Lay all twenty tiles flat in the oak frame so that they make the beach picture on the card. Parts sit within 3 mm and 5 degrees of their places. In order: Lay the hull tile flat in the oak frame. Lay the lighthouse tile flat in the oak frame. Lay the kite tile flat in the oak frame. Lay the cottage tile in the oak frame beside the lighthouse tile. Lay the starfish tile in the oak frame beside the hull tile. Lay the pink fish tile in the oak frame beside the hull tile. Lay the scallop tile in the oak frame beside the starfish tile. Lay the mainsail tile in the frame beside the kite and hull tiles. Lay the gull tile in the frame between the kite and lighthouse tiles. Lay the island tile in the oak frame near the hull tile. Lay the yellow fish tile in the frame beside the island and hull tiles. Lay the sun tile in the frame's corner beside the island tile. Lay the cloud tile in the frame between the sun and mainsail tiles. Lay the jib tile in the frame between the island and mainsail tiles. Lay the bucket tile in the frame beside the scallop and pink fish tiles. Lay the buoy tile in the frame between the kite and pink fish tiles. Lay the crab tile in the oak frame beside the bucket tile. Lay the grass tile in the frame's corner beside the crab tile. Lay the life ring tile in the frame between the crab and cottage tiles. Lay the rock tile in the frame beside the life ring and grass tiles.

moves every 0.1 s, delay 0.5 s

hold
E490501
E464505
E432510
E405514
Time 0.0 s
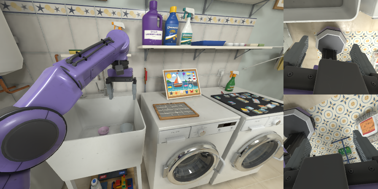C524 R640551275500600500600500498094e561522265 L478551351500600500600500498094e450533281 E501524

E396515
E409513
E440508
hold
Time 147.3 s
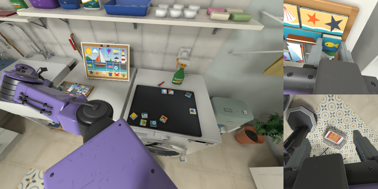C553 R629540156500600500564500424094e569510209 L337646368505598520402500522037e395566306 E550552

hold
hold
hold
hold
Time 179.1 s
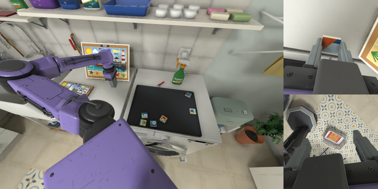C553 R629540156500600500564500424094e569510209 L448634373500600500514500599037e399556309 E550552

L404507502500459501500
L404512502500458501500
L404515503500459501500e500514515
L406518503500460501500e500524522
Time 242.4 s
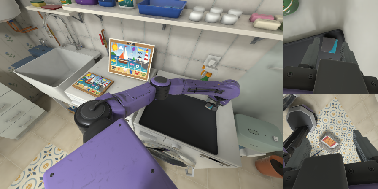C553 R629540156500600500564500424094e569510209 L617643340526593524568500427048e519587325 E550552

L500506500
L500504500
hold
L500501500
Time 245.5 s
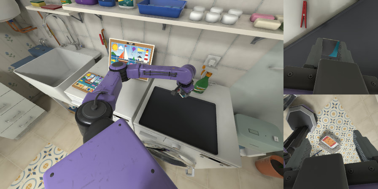C553 R629540156500600500564500424094e569510209 L567633353534593516543500409037e465586352 E550552

L408500515500516501500
L408500515500515501500
L408500514500515500500e448469442
L407500513499516500500e457474443
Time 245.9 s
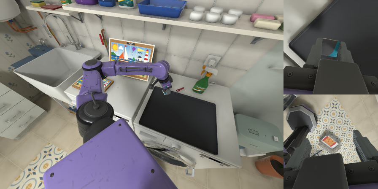C553 R629540156500600500564500424094e569510209 L542633358535593511528500404037e435580347 E550552

L407501513500516500500
L407502513500516500500
L407504513500516500500
L406507512500516500500
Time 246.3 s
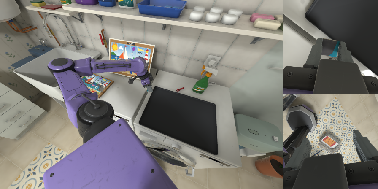C553 R629540156500600500564500424094e569510209 L510633364536593504509501400037e412570332 E550552

L406511511500516501500
L406515510500516501500
L408518509500516501500
L412518509500515500500
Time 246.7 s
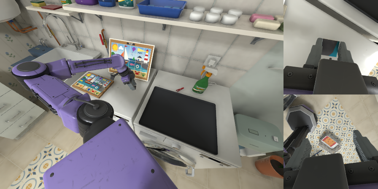C553 R629540156500600500564500424094e569510209 L481633368536593498493501400037e400563315 E550552

L424516507500513500500
L438513506500511500500
L457509504500508501500
L474506502
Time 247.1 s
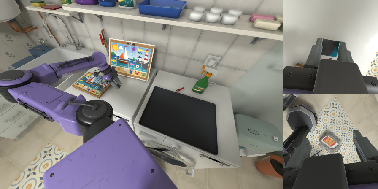C553 R629540156500600500564500424094e569510209 L453636371535593492475501403037e395563304 E550552

L487503501
hold
hold
hold
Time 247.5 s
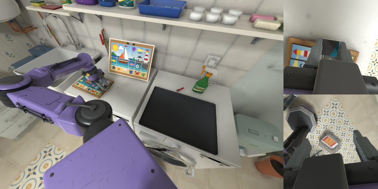C553 R629540156500600500564500424094e569510209 L428641374534593486461501408037e394566302 E550552

hold
L500502500
L500504501
L500507501
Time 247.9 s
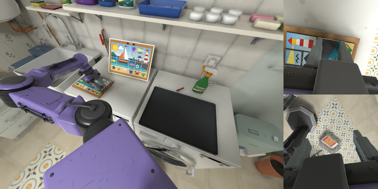C553 R629540156500600500564500424094e569510209 L422643374533593485458500409037e394567303 E550552

L500508501
L500508500
L500507500
hold
L500502500
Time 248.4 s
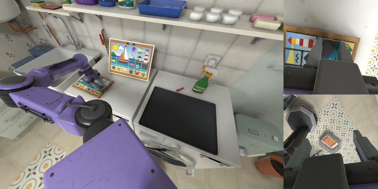C553 R629540156500600500564500424094e569510209 L421643374533593485457500409037e394567303 E550552

hold
L500501499500500500510
L500500499500500500507
hold
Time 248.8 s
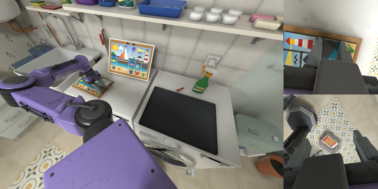C553 R629540156500600500564500424094e569510209 L421645374533593485457500409037e394568304 E550552

L500500500
hold
hold
hold
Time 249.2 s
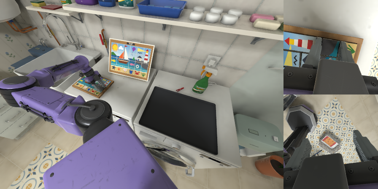C553 R629540156500600500564500424094e569510209 L421646375533593485458500409047e394568304 E550552

hold
L500486500
L499471500
L495456502500500501500
L489448504501500502500
L476442510502500505500
L461439517504500508540
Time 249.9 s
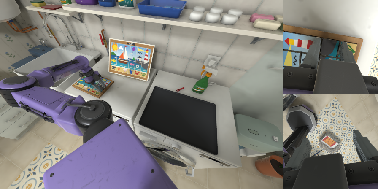C553 R629540156500600500564500424094e569510209 L421646374533593485458500409044e394568304 E550552

L443441526505500512540
L429446532507500515539
L422456535508500517500
L421466535508500517500
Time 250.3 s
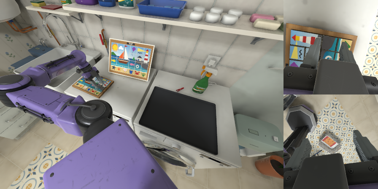C553 R629540156500600500564500424094e569510209 L420635375532594485458500409044e394564302 E550552

L430478530507500515500
L442487525506500513500
L460494517504500510500
L475498511
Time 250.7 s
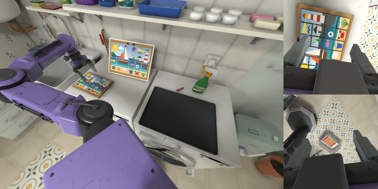C553 R629540156500600500564500424094e569510210 L405617382522597490458500409094e396559303 E550552

hold
hold
hold
hold
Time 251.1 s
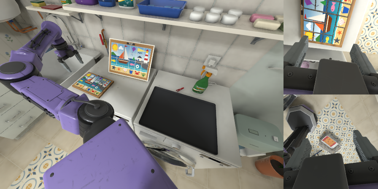C553 R629540156500600500564500424094e569510209 L383608391506600498457501410094e399559311 E550552

hold
hold
hold
hold
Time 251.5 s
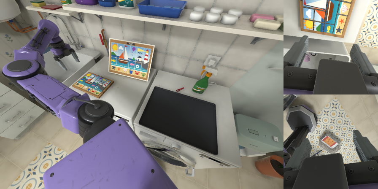C553 R629540156500600500564500424094e569510209 L376607394501600500457500410094e400560314 E550552

hold
hold
hold
hold
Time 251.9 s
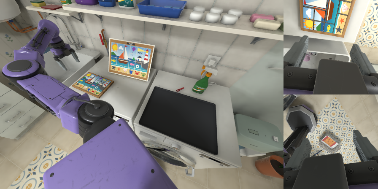C553 R629540156500600500564500424094e569510209 L376608394500600500457500410094e400560314 E550552

hold
hold
hold
hold
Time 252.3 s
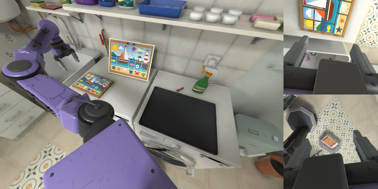C553 R629540156500600500564500424094e569510209 L376608394500600500457500409094e400560314 E550552

done
